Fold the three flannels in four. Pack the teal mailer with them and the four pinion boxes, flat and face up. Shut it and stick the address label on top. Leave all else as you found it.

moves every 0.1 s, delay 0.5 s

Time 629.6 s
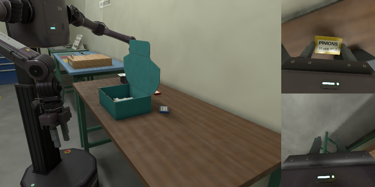C520 R428608402512599491526505596040e359495401 L495602667519598502510500401075e415506650

L477483472499497500500
L477489472499497500500
L477493472499497500500
L476495470500496500500
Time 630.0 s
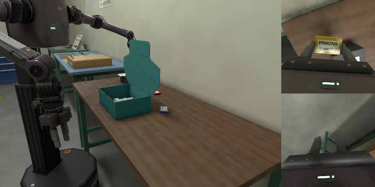C520 R428608402512599491526505596040e359495401 L491590663519598503512500401075e410490655

L475495468500496500500
L475496465500496501500
L475496462500496501500
L475496460500496500500
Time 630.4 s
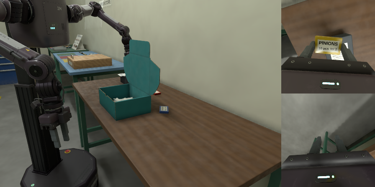C520 R428608402512599491526505596040e359495401 L482583651519598504516500401075e408469654

L475497460500495500500
L476497460500495500500
L477498459499496500500
L478498459499496500500
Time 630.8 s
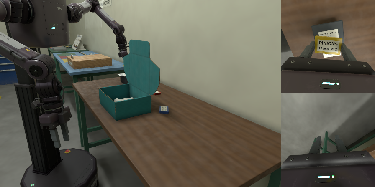C520 R428608402512599491526505596040e359495401 L471581637519598505523500403075e406462653

L479499460500496500500
L481500461500496500500
L484500464500496500500
L489499475500497500500
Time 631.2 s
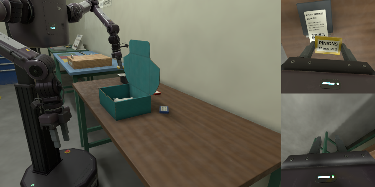C520 R428608402512599491526505596040e359495401 L460580619518598506530501405075e406462653

L494499485
L496500489500499500500e506529494
L496500489e508523494
L496500488e512515493
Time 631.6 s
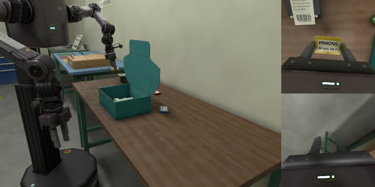C520 R428608401512599491526505596040e359495401 L451579601518598507536500407075e409476655

L495500488500499501500e516508493
L496499489e518502492
L496500489500499500500e519497492
L497500488e520496492
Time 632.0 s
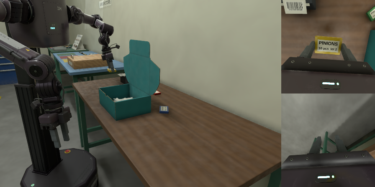C520 R428608402512599491526505596040e359495401 L448579592518598507539500408075e411494654

L497499488500499500500e522495490
L496500488e522496488
L497500489500499500500e520495488
L497500488e520496487
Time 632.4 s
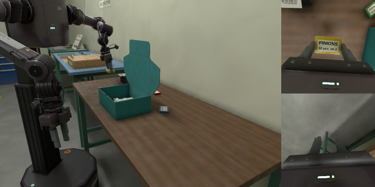C520 R428608401512599491526505596040e359495401 L446579587517598508539500408075e417498651

L496499486500499500500e523496484
L494500475500498500500e537494470
L494501464500497500500e548491454
L495501461500497500500e545490448
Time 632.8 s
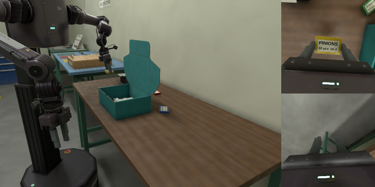C520 R428608401512599491526505596040e359495401 L445580581517598508541500409075e426496646

L494500464500498500500e536488449
L494500471500498500500e526489456
L495500479e517489466
L497500489e508493482
